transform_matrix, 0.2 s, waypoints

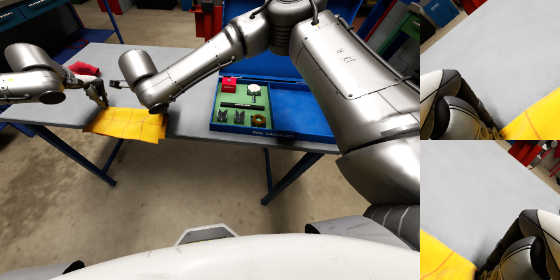R 595 100 849, -7 1 -100, 97 -25 -7, 0, tips 17 41 136, 18 55 136, 7 49 68, -11 47 60. L 656 338 848, -6 2 -100, -96 26 6, 0, tips 17 -44 136, 18 -58 136, 7 -48 68, -11 -47 60. Base. Head -8 54. Camera 128 -8 1271, 58 -8 -81, -14 -99 0
right matrix: 0.254 0.965 -0.065 0.595 0.967 -0.254 0.015 0.100 -0.002 -0.067 -0.998 0.849; gripper: 0.000; thumb: 0.017 0.041 0.136; index: 0.018 0.055 0.136; middle: 0.007 0.049 0.068; ring: -0.011 0.047 0.060
left matrix: -0.257 -0.965 -0.061 0.656 -0.966 0.257 0.015 0.338 0.001 0.062 -0.998 0.848; gripper: 0.000; thumb: 0.017 -0.044 0.136; index: 0.018 -0.058 0.136; middle: 0.007 -0.048 0.068; ring: -0.011 -0.047 0.060
base: 0.000 0.000 0.000
head: -0.136 0.941

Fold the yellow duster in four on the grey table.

right matrix: 0.253 0.963 -0.091 0.626 0.967 -0.252 0.026 0.092 0.003 -0.094 -0.996 0.848; thumb: 0.023 0.083 0.114; index: 0.026 0.017 0.113; middle: 0.007 0.048 0.068
left matrix: -0.257 -0.962 -0.092 0.687 -0.967 0.255 0.027 0.330 -0.003 0.096 -0.995 0.848; thumb: 0.022 -0.085 0.115; index: 0.026 -0.018 0.114
head: -0.138 0.939
